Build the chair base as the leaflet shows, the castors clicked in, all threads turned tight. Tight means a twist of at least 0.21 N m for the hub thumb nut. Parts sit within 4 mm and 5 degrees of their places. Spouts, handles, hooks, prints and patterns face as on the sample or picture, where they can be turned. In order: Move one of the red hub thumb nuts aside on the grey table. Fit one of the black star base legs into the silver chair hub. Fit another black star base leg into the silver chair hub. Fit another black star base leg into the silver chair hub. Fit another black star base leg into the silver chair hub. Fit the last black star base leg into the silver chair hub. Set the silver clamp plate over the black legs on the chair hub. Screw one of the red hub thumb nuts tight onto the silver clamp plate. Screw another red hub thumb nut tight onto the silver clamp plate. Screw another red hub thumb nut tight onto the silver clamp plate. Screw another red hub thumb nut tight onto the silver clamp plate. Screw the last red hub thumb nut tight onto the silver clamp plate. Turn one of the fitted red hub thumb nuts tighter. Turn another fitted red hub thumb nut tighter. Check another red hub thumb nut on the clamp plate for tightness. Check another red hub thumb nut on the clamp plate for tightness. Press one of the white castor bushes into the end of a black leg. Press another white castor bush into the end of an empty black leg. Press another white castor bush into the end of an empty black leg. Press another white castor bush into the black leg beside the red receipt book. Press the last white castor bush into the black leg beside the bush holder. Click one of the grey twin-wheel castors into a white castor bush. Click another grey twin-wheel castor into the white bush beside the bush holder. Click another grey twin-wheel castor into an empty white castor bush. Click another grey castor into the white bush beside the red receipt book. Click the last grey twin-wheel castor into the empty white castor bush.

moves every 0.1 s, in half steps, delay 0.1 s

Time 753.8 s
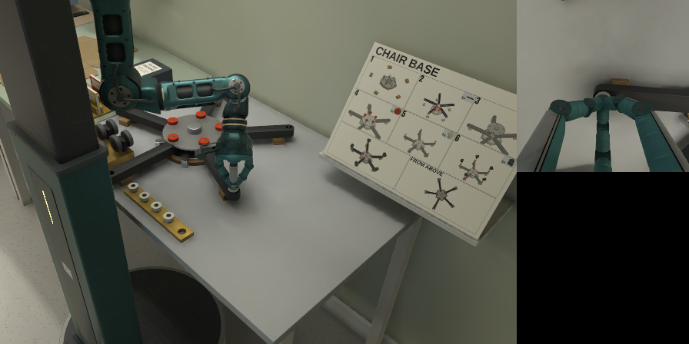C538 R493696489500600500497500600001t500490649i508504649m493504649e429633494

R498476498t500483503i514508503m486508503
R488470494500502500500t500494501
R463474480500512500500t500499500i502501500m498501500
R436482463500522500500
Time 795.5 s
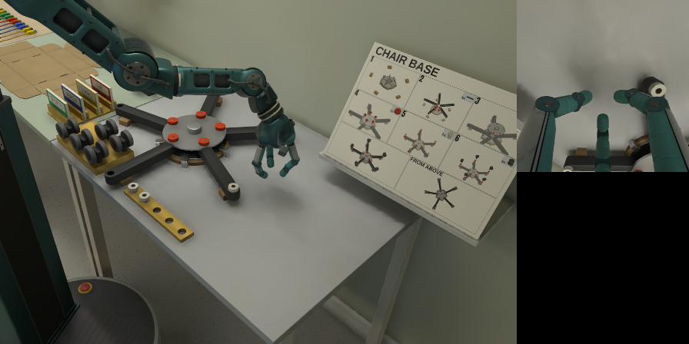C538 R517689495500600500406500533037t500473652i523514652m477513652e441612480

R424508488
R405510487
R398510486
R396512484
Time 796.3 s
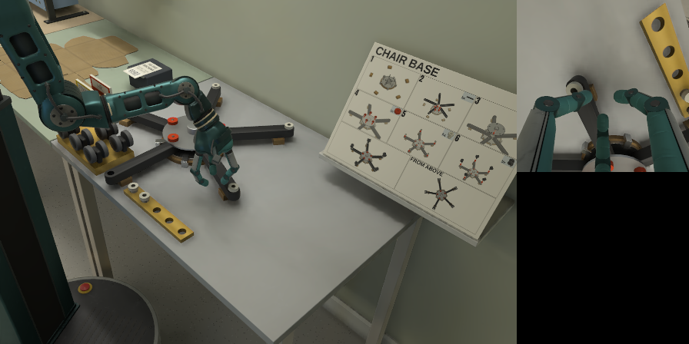C538 R478693490501600500406501533037t500473652i523514652m477513652e404632468

R396512486500496502500
R396512484500496500500
R396512484500496500500
R403512487500494502500
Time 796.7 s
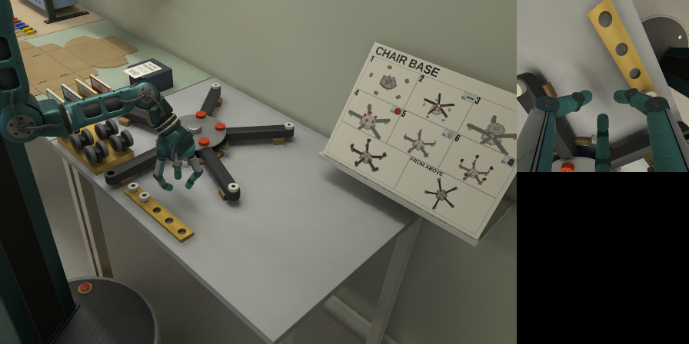C538 R455695486501600500405501531037t500473652i523514652m477513652e384633459

R411510489500492502500
R432508491
R453506492500496500500
R477504497
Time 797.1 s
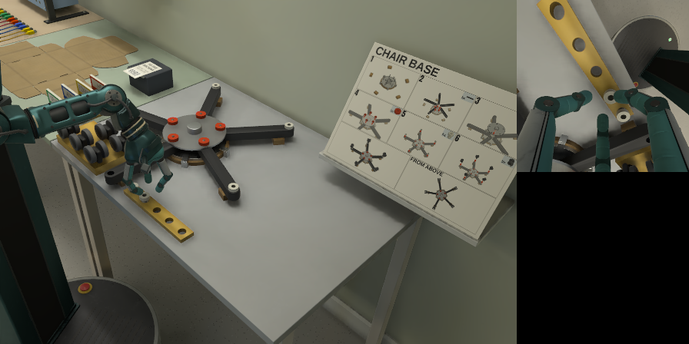C538 R439697484501600500404501527037t500473652i523514652m477513652e372631448

R494502499500498502500
R500500500
hold
hold
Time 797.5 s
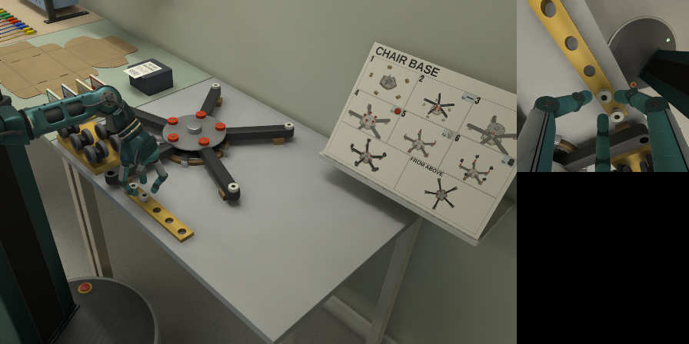C538 R437697484500600500403500525037t500473652i523514652m477513652e370630446

R497506505500498500500
R494512510500496500500
R495526507500496500500
R498538502
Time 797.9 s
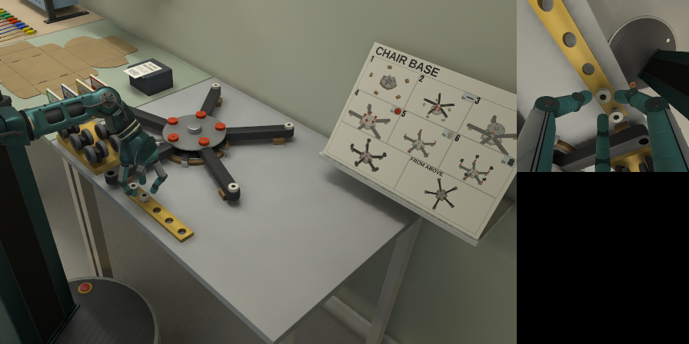C538 R436699485500600500403500524037t500473652i523514652m477513652e371630445

R498536500
R498524500
R500512500
hold
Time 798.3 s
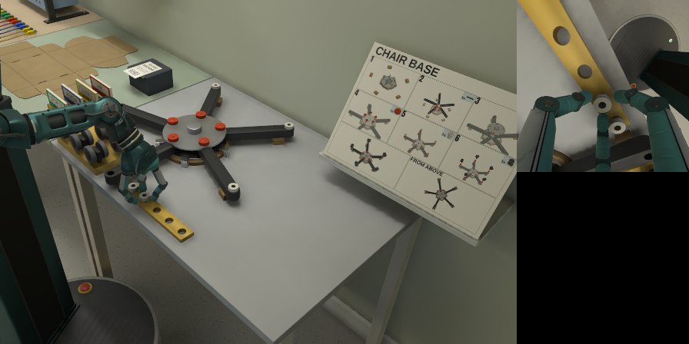C538 R436706485500600500403500523037t500473652i523514652m477513652e372630446

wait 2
Rt500505500i495497500m505497500
Rt500511500i490494500m510494500
Rt500509500i492495500m508496500
Rt500505498i493496497m507496497
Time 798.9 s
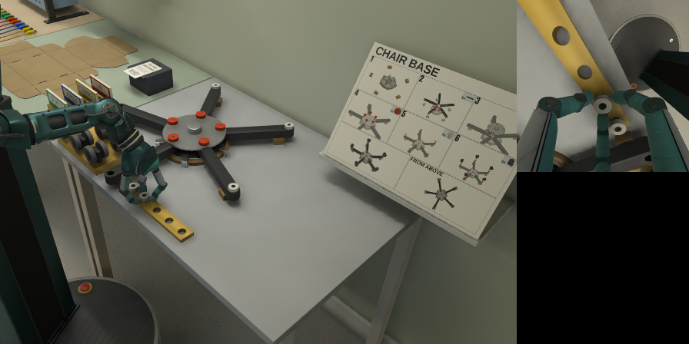C538 R436706485500600500403500523027t500478652i519511653m481511653e372630446

Rt500510494i485492491m515492491
Rt500517490i477487485m523487485
Rt500518491
hold
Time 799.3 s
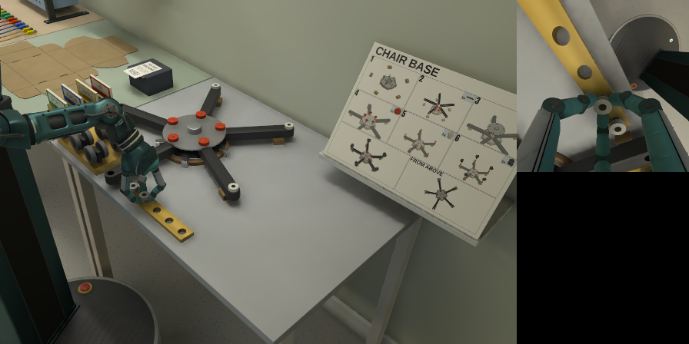C538 R436706485500600500403500523020t500482651i516509652m484509652e372630446

Rt500516492m522487486
hold
hold
R500484500
R500468500
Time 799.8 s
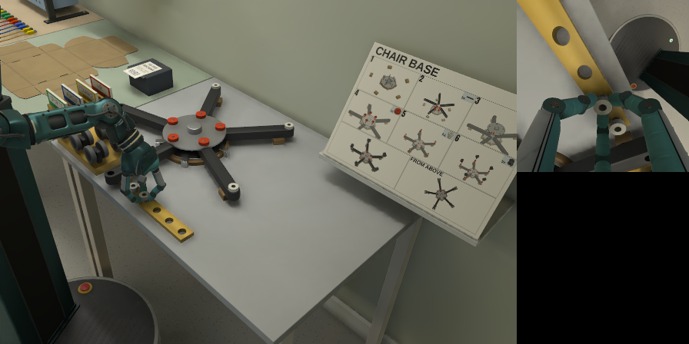C538 R436706485500600500403500523020t500482651i516509651m484509652e372630446

R500454500
R498442500
R497424505498496500500
R496412511498492500500
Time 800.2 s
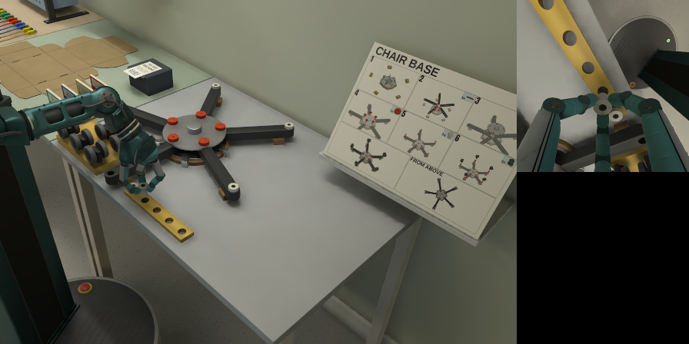C538 R436697485500600500403500523020t500482651i516509651m484509652e370630445

R488420529500482500500
R482440549500470502500
R479468560500462502500
R475490563500462500500
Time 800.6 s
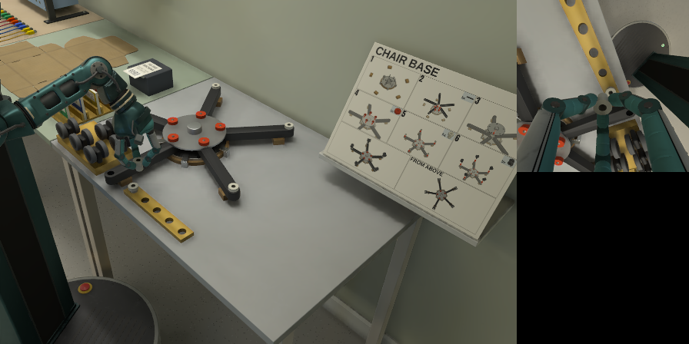C538 R433680491500600500401500510020t500482651i516509651m484509652e373630443

R474500565500462500500
R475502569500462502500
R471500572500462502500
R470500576502462500500
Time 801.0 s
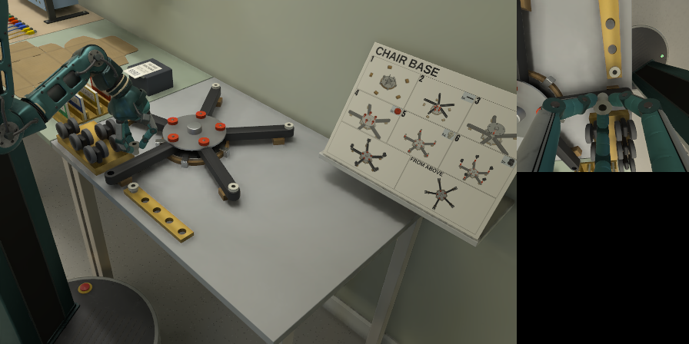C538 R428679505500600499402500482020t500482651i516509651m484509652e379631445

R467500581502462500500
R466500586500462502500
R463500592500462502500
R461500599500462502500
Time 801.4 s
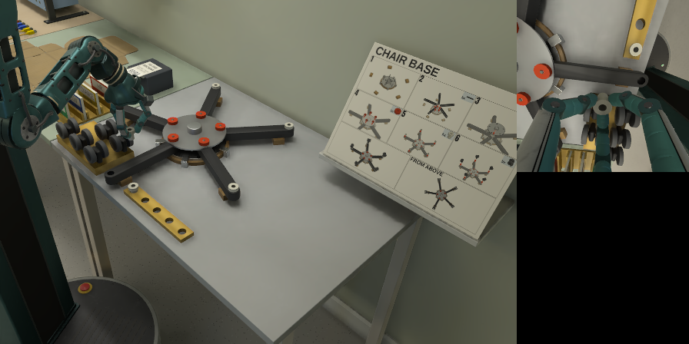C538 R421679522501600499411500455020t500482651i516509651m484509652e385633453

R459500601500466502500
R460500603502468502500
R461500601502470500500
R459500601502472500500
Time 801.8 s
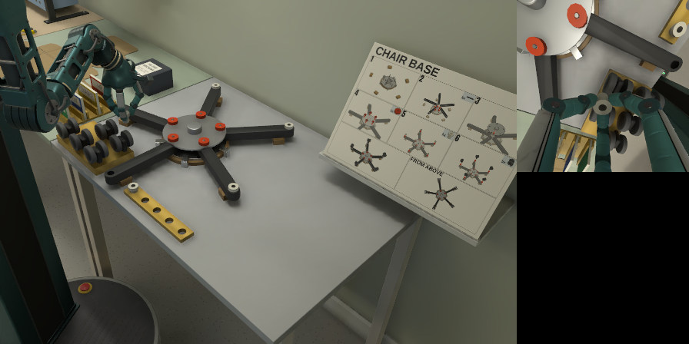C538 R412679544500600499426500433020t500482651i516509651m484509652e389633468

R459498601500476502500
R459498601500476502500
R459500601502478502500
R461502601502480500500i479488487m522486485
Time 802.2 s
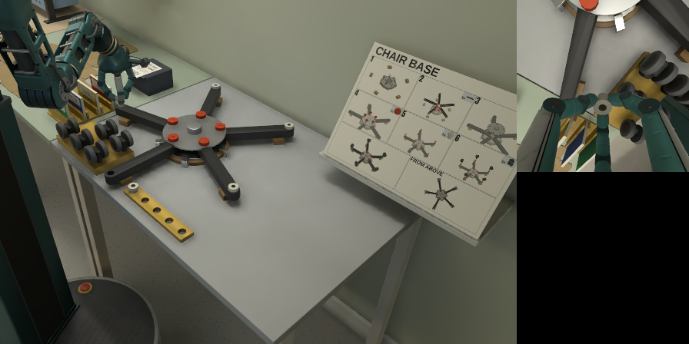C538 R404679565500600499440499420020t500482651i516509651m484509652e390629487

R464508594502482500500
R467518581502484500500
R480530548
R492534518
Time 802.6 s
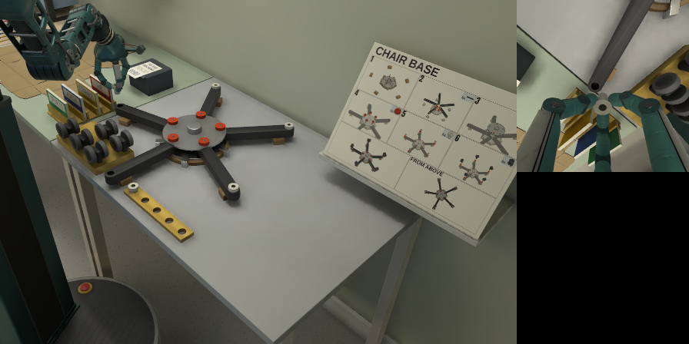C538 R396681586501600499451500413020t500482651i516509651m484509652e388622505

R500524500500500502500
Rm522486486
R502500498m522486486
R500500500502500500500m522486486
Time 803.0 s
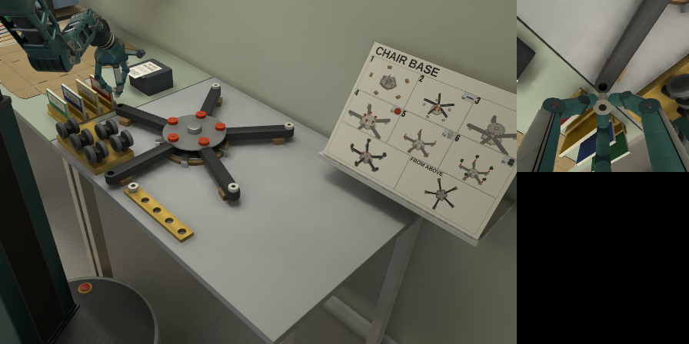C538 R395686588500600499452499412020t500482651i516509651m484509652e388620507

Rm522486486
Rm522486486
Rm522486486
Rm522486486
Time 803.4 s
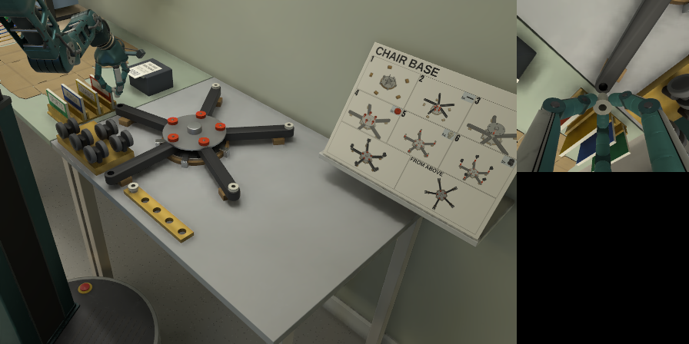C538 R395686588500600500452500412020t500482651i516509651m484509652e387620507

R502502498m522486486
R506510499500500502500m522486486
R508520498m522486486
R506532499500500502500m522486486
R502538500m522486486
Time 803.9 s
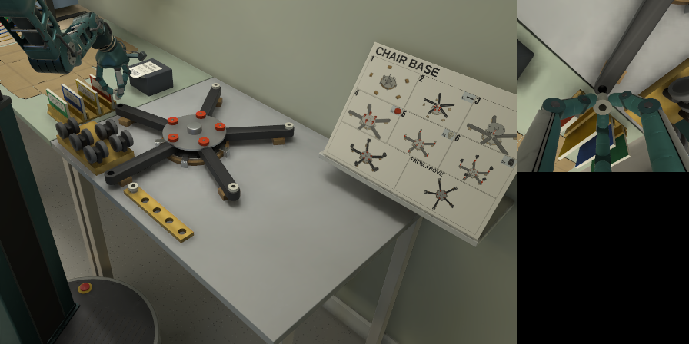C538 R396688588499600500453500412020t500482651i516509651m484509652e388620507

R502532500m522486486
R500520500500500500500m522486486
R500514498m521486486
R499512496498500500500m521486486
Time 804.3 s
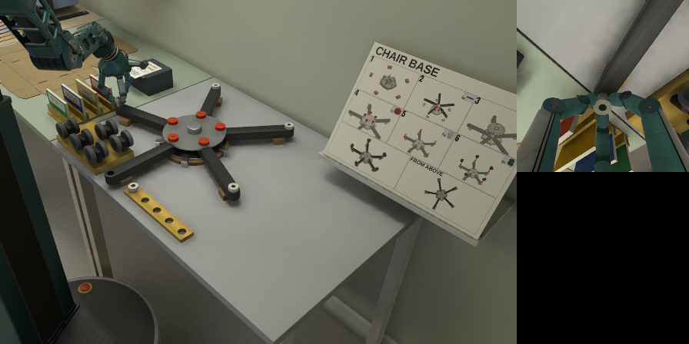C538 R396695588499600500453499412020t500482651i516509651m484509652e388619509

Rm522486486
Rm522485486
Rm522485486
Rm521485486
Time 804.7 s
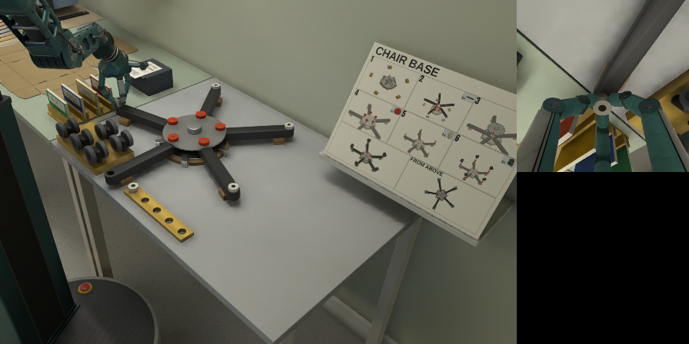C538 R396695588499600500453499412019t500482651i515509651m484509652e388619509

Rt500512494i484491492m517489490
R500504498t500504498i494497497m506496497
R500502500t500499500i501500500m499500500
Rt500499500
Rt500498500i501501500m499501500
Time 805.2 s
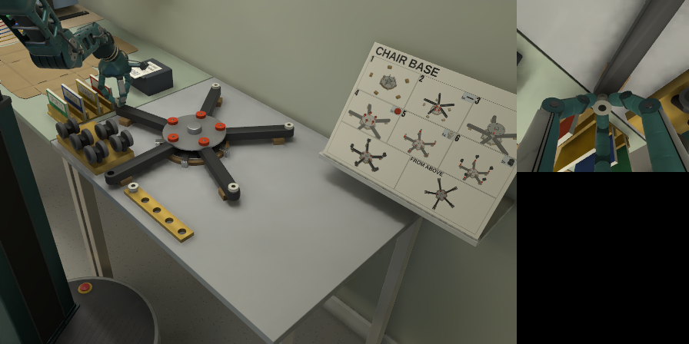C538 R396695588499600499453499412022t500481651i516509651m483510652e388618509

Rt500498500i502501500m499501500
R498498500t500497500i502501500m498501500
R498488500502500498500t500498500
R500480500i502501500m498501500
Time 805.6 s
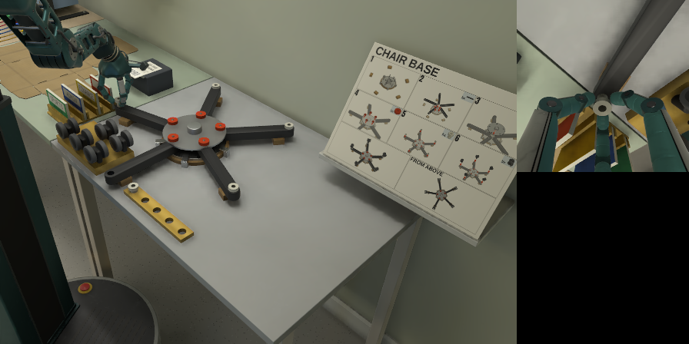C538 R396695588499600499453499412028t500478652i519511652m481511652e388618510

R500480498t500499500m498501500
R500482500t500498501i502501501
R500488500i502501501
hold
